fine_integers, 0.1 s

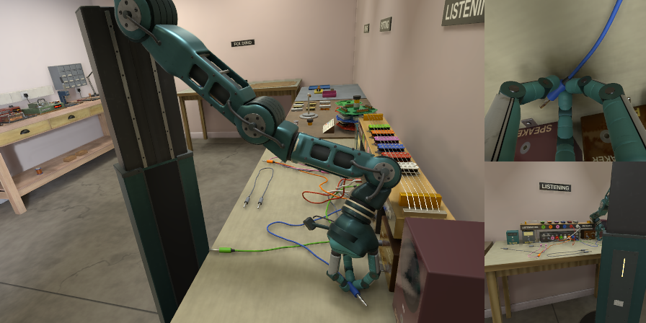R 505 173 15, 7 -2 -100, 22 98 -1, 7, tips 0 -17 152, 8 5 150, -9 5 150. Base. Camera 763 -252 505, -77 52 -38, 59 80 -10
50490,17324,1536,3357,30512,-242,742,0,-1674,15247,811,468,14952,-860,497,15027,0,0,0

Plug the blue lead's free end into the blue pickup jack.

50385,17249,1142,3320,30546,-234,0,0,415,14222,-918,-575,13703,1136,-601,13627,-2,0,-2
